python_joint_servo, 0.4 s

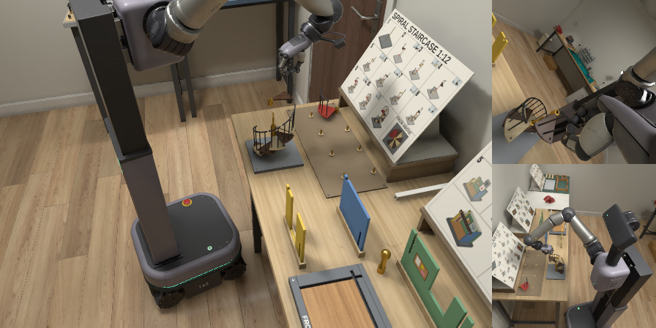R joints 146 30 1 97 154 97 4, 347 -294 265, -16 6 -99, -99 3 16, 0, tips 15 31 90, 16 43 91, 5 38 53, -9 36 46. Torso joints 831. Base. Camera -174 -1185 856, 29 69 -67, 90 -43 -5
arm.servo_j([2.555, 0.532, 0.014, 1.687, 2.693, 1.694, 0.072])
arm.gripper.move(0.000)
arm.move_thumb(0.015, 0.031, 0.090)
arm.move_index(0.016, 0.043, 0.091)
arm.move_middle(0.005, 0.038, 0.053)
arm.move_ring(-0.009, 0.036, 0.046)
torso.move(0.831)
base.move(0.000, 0.000, 0.000)

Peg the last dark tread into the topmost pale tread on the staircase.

arm.servo_j([2.525, 0.539, 0.017, 1.692, 2.684, 1.660, 0.074])
arm.move_thumb(0.017, 0.035, 0.088)
arm.move_index(0.017, 0.039, 0.088)
